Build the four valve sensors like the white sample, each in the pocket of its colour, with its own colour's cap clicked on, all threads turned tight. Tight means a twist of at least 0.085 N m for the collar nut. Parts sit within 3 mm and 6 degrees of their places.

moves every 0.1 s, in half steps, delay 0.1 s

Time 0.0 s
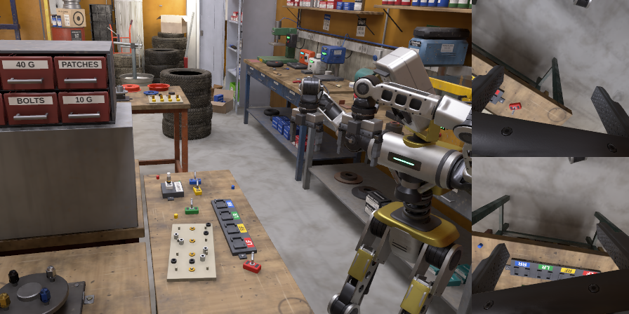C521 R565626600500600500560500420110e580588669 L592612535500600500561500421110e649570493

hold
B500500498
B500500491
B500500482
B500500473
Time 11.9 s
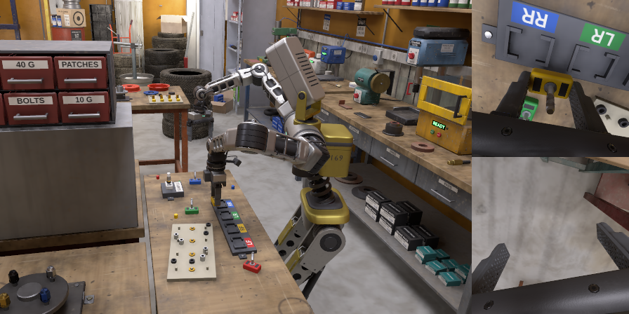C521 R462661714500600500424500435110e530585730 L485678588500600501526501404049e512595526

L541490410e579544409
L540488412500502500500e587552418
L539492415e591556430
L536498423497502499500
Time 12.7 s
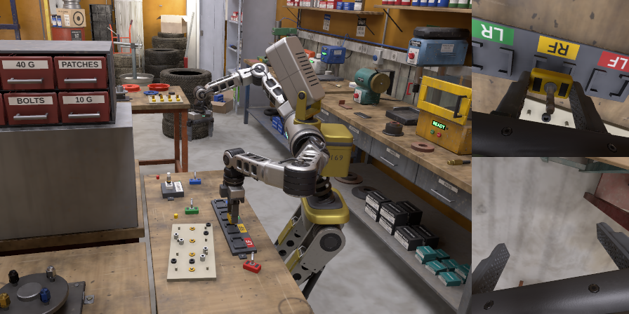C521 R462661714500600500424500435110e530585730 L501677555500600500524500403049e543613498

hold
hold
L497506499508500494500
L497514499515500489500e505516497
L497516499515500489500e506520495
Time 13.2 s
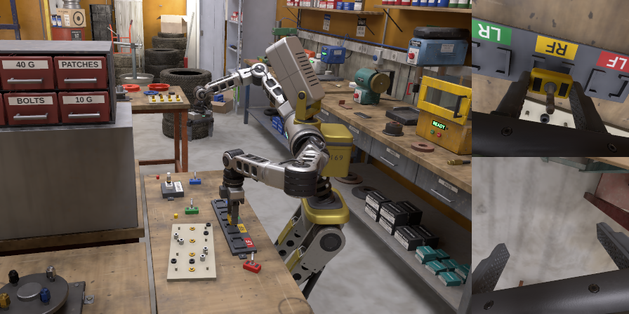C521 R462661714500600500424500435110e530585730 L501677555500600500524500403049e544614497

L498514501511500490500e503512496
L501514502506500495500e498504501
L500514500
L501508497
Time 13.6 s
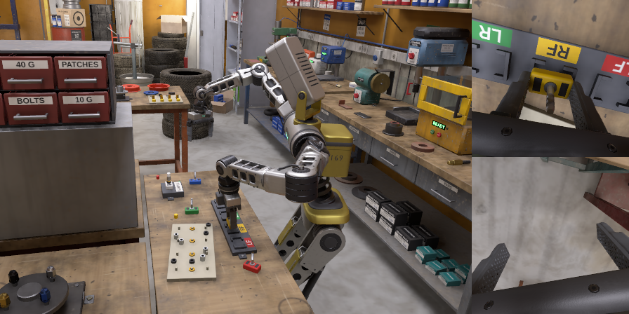C521 R462661714500600500424500435110e530585730 L500681554509599510524508403049e545617497

L501504497497500499500
L500502500490502498500
L498502501486502498500
L498502501490500498500
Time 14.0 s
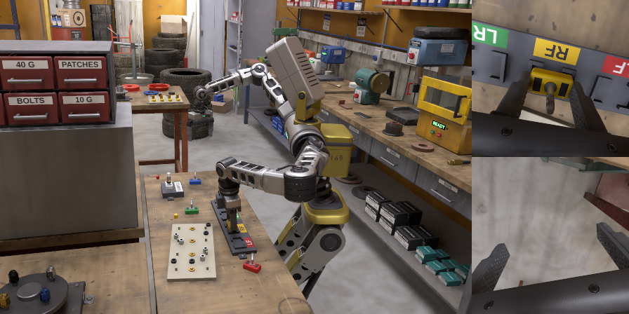C521 R462661714500600500424500435110e530585730 L501683554510599507524505403049e543616497

L497502499
L497504499498500505500
L501508502498500514500
L501508502496500515500
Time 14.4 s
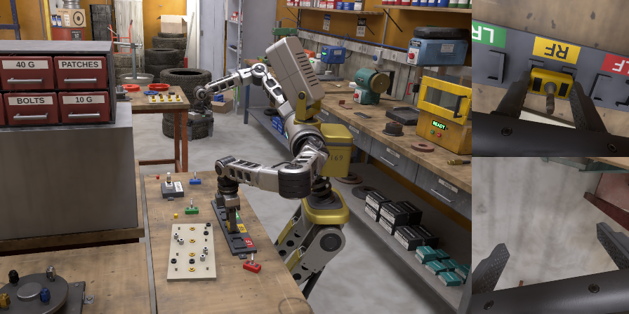C521 R462661714500600500424500435110e530585730 L500683554510599503523500403049e540615498

L503508501496500511500
L503504501499500507500
L502502499499500503500
L500500500
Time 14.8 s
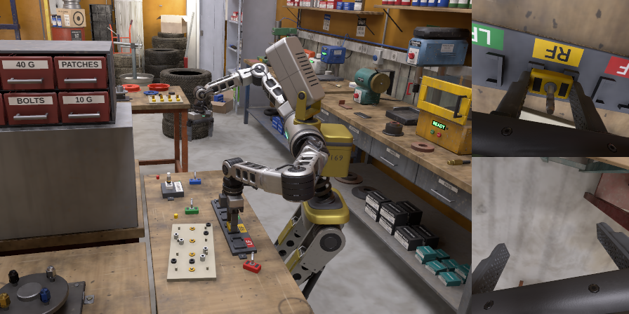C521 R462661714500600500424500435110e530585730 L501685554500600500523500403049e543617497

hold
L500500500500500500513
hold
hold
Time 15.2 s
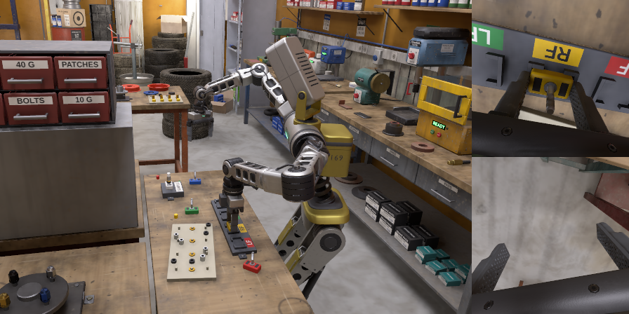C521 R462661714500600500424500435110e530585730 L501685554500600500523500403051e543617497

hold
L500496500
L500472500
L500444500
L500426500
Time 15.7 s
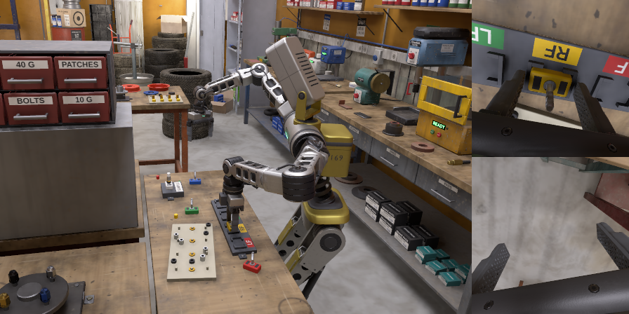C521 R462661714500600500424500435110e530585730 L501682554500600500524500403062e543616497

L498420501
L487434510e486470509
L475456523500502500479e467464518
L453480540500504500500e440458533
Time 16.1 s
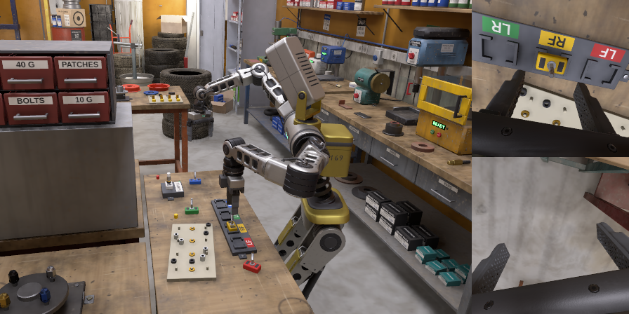C521 R462661714500600500424500435110e530585730 L500666555499600500523500403062e543612498

L436500557500504500500
L429510565500506500500
L425514567500506500500
L425516567500506500500
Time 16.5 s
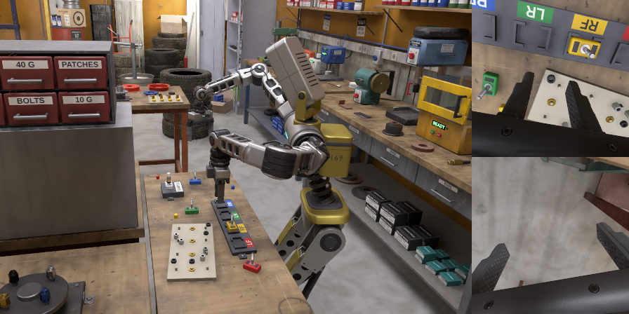C521 R462661714500600500424500435110e530585730 L487665567500600500520500402041e527604507

L425518567
L428520563501504502500e436496570
L435520558501506502500
L453524540
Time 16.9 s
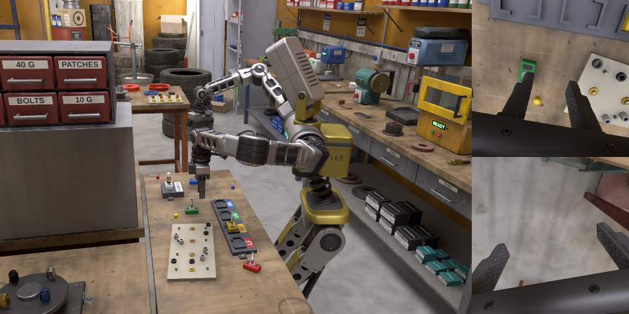C521 R462661714500600500424500435110e530585730 L471668581500600499516499401041e511602523

L473526522
L488516508
L497506504
hold
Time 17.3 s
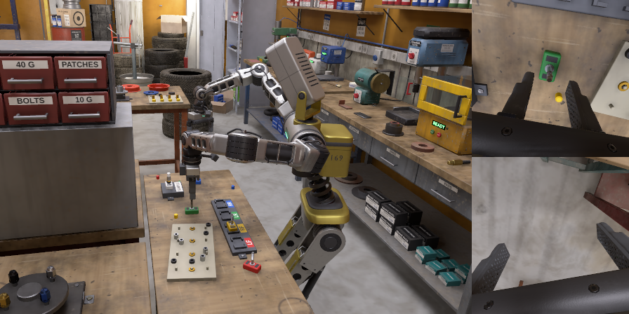C521 R462661714500600500424500435110e530585730 L464673587500600499515499401041e505604530

hold
L499514498
L497530499
L497536499
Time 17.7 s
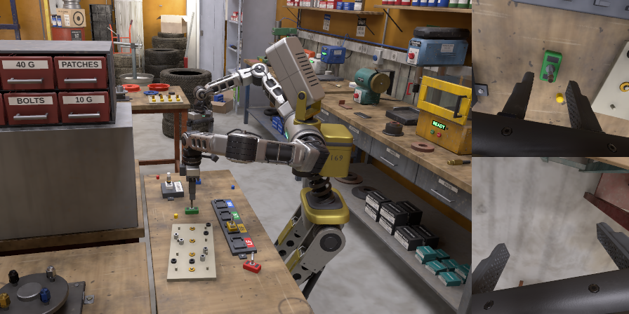C521 R462661714500600500424500435110e530585730 L464674587500600500515500401041e505604530

L499536498
L500534500
L500534500
L500534500
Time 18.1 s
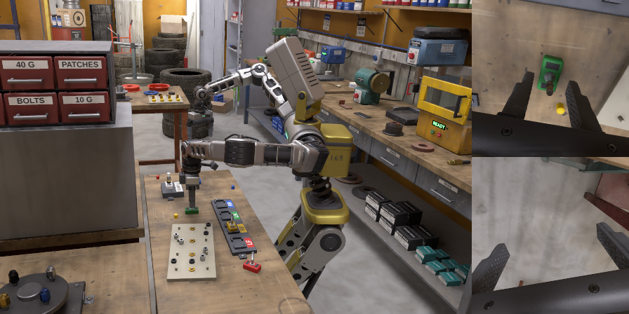C521 R462661714500600500424500435110e530585730 L463682587500600500515500401041e503608531

L500530500
L500518500
hold
L500500500
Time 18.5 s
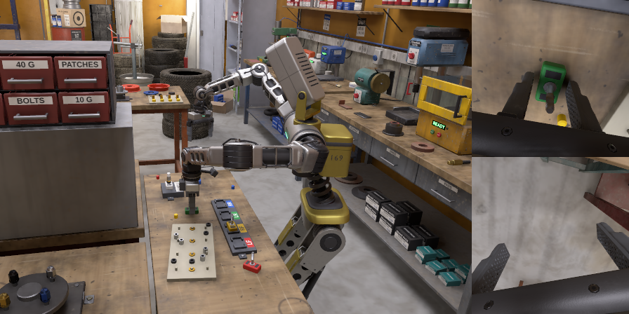C521 R462661714500600500424500435110e530585730 L463688587500600500515500401041e502611531

L500500500500502500460
hold
hold
hold
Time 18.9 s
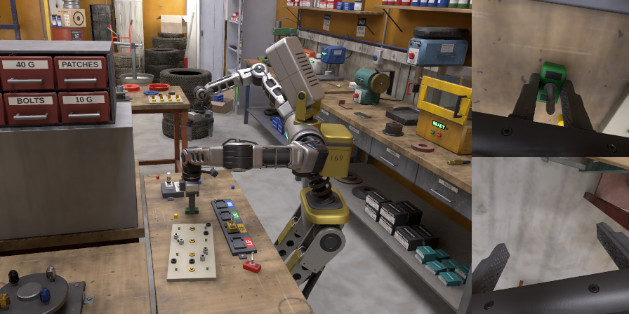C521 R462661714500600500424500435110e530585730 L463688587500600500514500401027e502611531

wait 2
L507496497500488500500
L513492496500478500500e507486492
L519490493500472500500e510484489
L523490491500466500500e511490486
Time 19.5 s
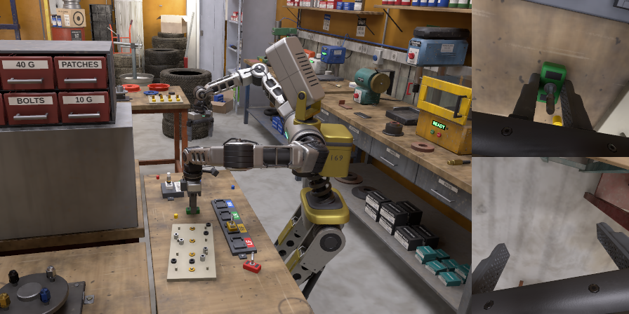C521 R462661714500600500424500435110e530585730 L465688587500600499522500402027e503610530

L524490491500464500500e513488485
L525488492500464500500
L525488492501464497500
L523488491501464497500
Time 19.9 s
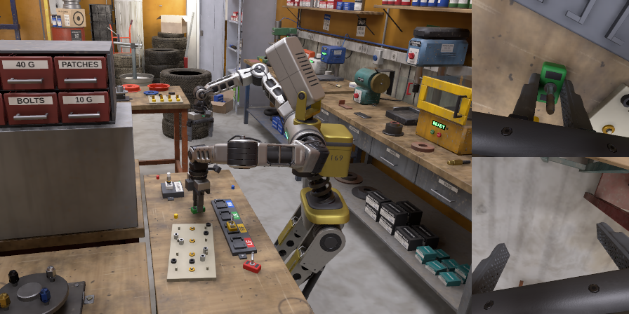C521 R462661714500600500424500435110e530585730 L470685585499600500547500412027e506607527

L523488491500464500500
L524490491498464501500
L523490491500464500500
L523490491500464500500
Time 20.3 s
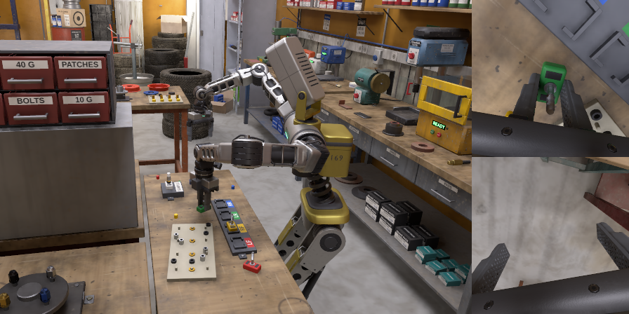C521 R462661714500600500424500435110e530585730 L475683583500600499570500428027e509605523

L525490492500464500500
L525488492499464498500
L524488491499464498500e515486489
L523490491500464500500
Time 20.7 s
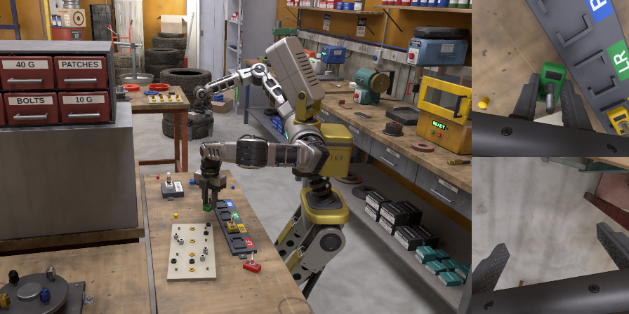C521 R462661714500600500424500435110e530585730 L480681582500600500585500447027e512604520

L523490491500464500500
L524490491500464500500
L524490491500464500500
L523490493500464500500
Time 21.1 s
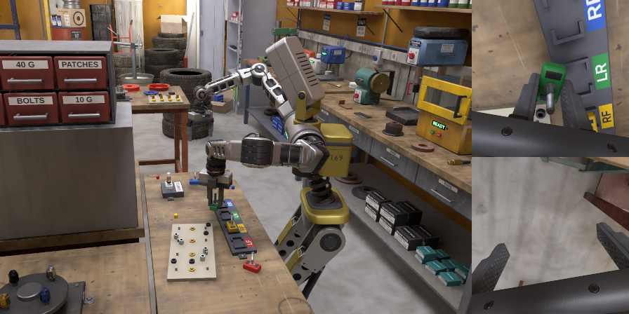C521 R462661714500600500424500435110e530585730 L485678580500600500596500473027e516602517

L523490493499464498500
L524492491499466498500
L523496491500466500500e515492490
L521498492500468500500
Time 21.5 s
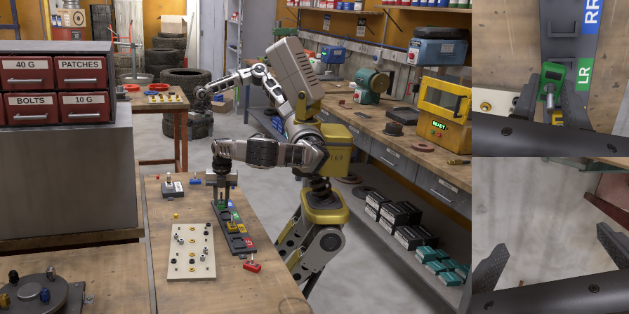C521 R462661714500600500424500435110e530585730 L491676578501600500600499504027e519601514

L515504495500476500500
L512510497500484500500
L506508499500492500500
hold
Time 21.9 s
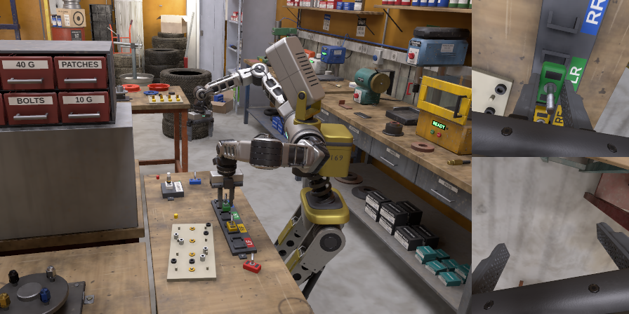C521 R462661714500600500424500435110e530585730 L495677576500600500597500523027e521601513

L500500500
hold
L500502500501500502500
L500508500502500510500
L502514499505500515500
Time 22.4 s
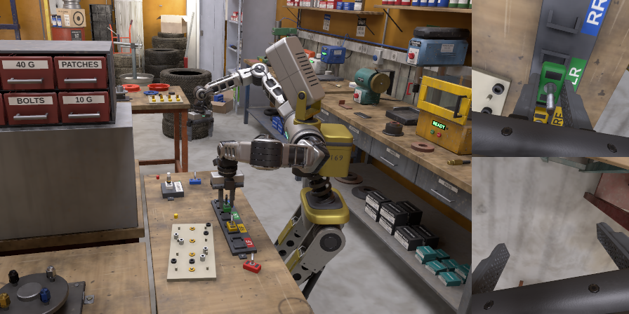C521 R462661714500600500424500435110e530585730 L495678576499600500597501524027e521601512

L500516500506500517500
L498514501505500515500
L501514502e504524489
L501514502e498524492
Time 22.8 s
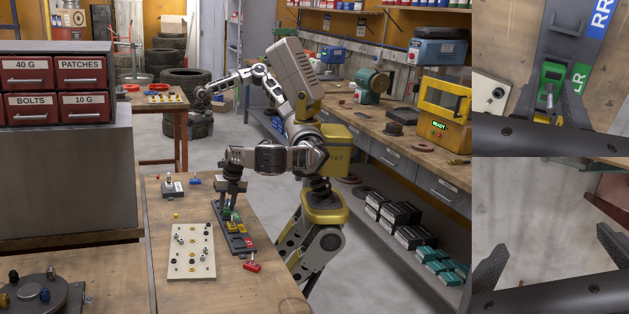C521 R462661714500600500424500435110e530585730 L495681576487599504596512524027e524604509

L499508498
L500502496497500499500
L501502497490500498500
L501504502486500498500
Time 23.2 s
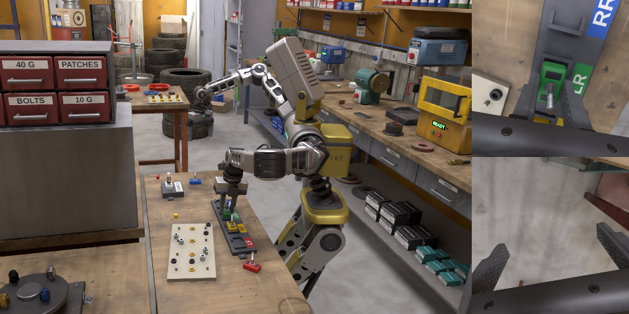C521 R462661714500600500424500435110e530585730 L495683576487599503596512524027e524607509

L503502501490500498500
L503502501496500497500
L503504501501500493500
L500508500505500487500
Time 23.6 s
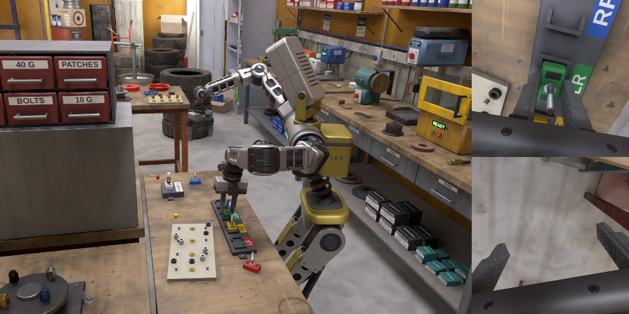C521 R462661714500600500424500435110e530585730 L496683576489599496597512523027e520605512

L498508501506500484500
L498508501505500487500
L498504501
hold
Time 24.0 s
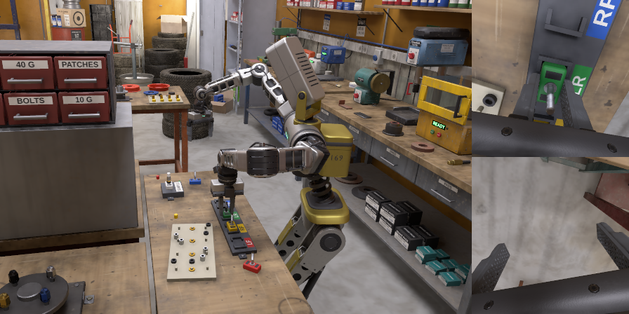C521 R462661714500600500424500435110e530585730 L495685576500600500597500524027e519607512

hold
L498502501500500500513
hold
L500500500
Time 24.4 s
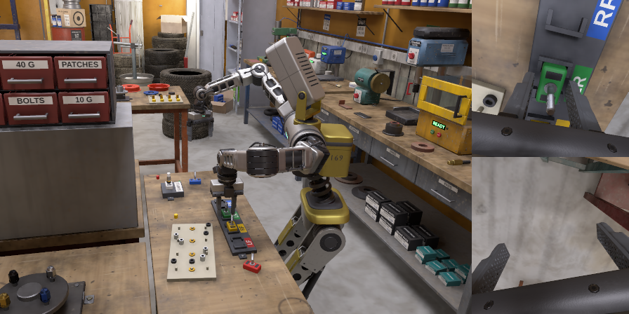C521 R462661714500600500424500435110e530585730 L495685576500600500597500524040e519607512

hold
L500484500
L500456500
L500432500e518470496
L500420500e521464497
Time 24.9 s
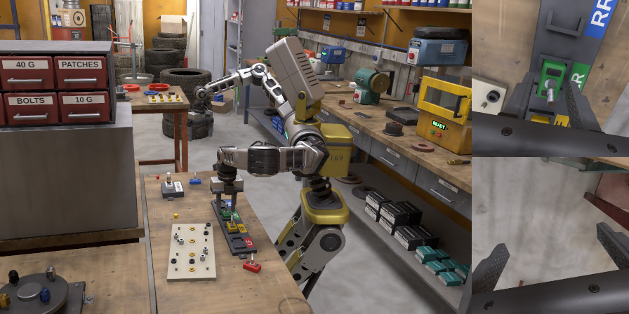C521 R462661714500600500424500435110e530585730 L495680576500600500597500523040e520605512

L502424490500502500500
L508444474499508498500
L513468449499516498523
L521488423500524500500
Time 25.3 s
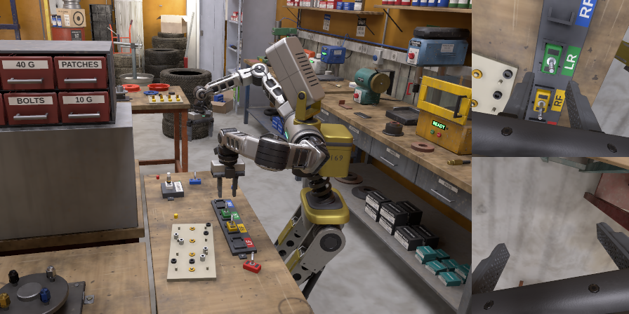C521 R462661715500600500424500435110e530585730 L496665574500600500598500521040e526600509

L529502407500528500500
L530510401500530500500
L529512402500530500500
L528512400498530501500
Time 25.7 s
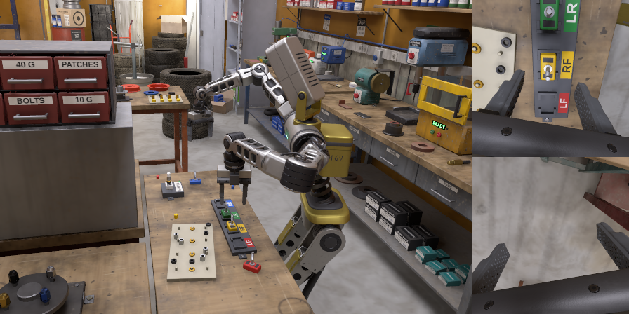C521 R462661714500600500424500435110e530585730 L502664555500600500600500501063e545612497

L528510400497530499500
L528510400497530499500
L528512400498530501500e582564505
L528512400498530501500e571552510
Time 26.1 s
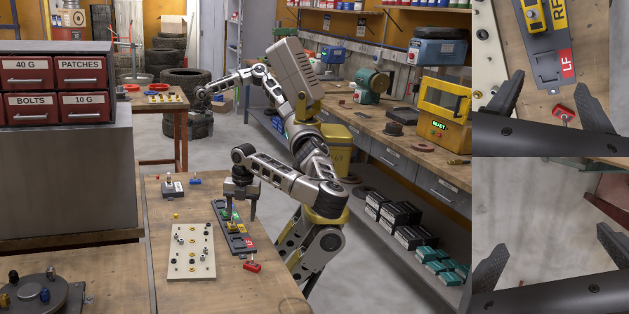C521 R462661714500600500424500435110e530585730 L508666533500600500598500478063e566627493

L526512401497530499500e567526510
L526514406497528499500e561504511
L520518422498522501500e549490510
L514524447497514499500e534492506
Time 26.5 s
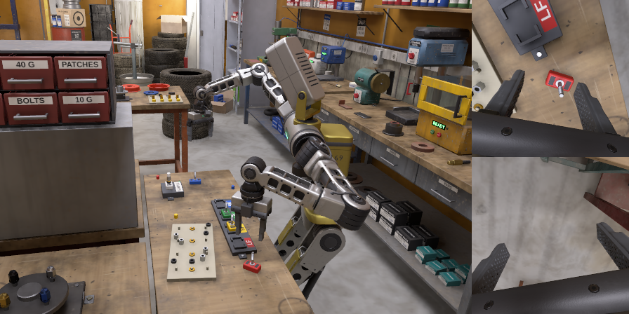C521 R462661714500600500424500435110e530585730 L514669514500600500591500459063e582635496

L507520472497508499500e517494503
L500510491
L499502498
hold
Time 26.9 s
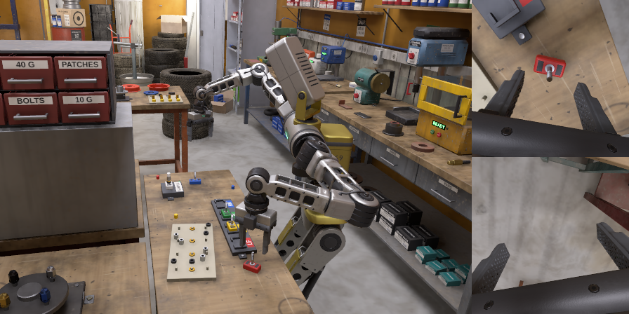C521 R462661714500600500424500435110e530585730 L516673504500600500587500450063e586633497

hold
L500516500
L500530500
L499536498
L497536499
